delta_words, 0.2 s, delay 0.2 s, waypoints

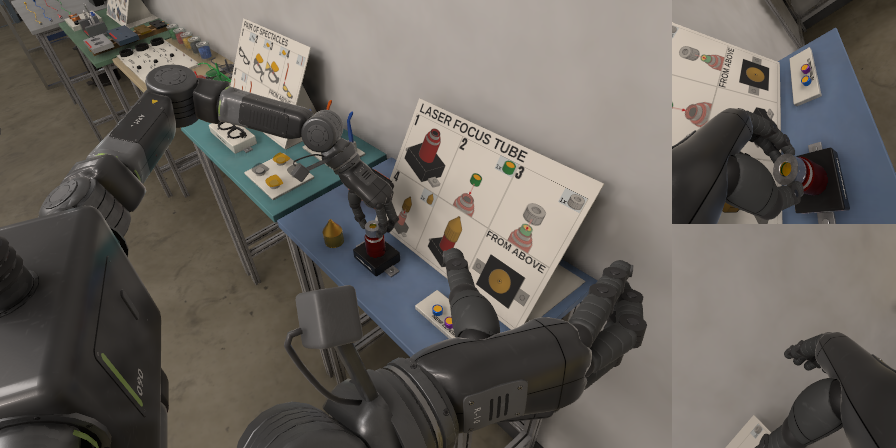R 110 284 243, 36 18 92, 93 -6 -35, 96, tips 15 -12 123, 21 106 124, 4 106 125, -13 107 122, -28 104 102. L -18 658 719, 0 100 1, -81 -1 59, 26, tips 16 -27 124, 24 -68 125, 6 -68 125, -10 -42 56, -22 -41 51. Base. Camera 756, -10 66 74, 99 14 0

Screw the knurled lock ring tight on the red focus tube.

R right 0 tipaway 0t500500500 L away 1 cw 41 close 14t500486496i499507498m500508497r500500500l500500500 B500500500
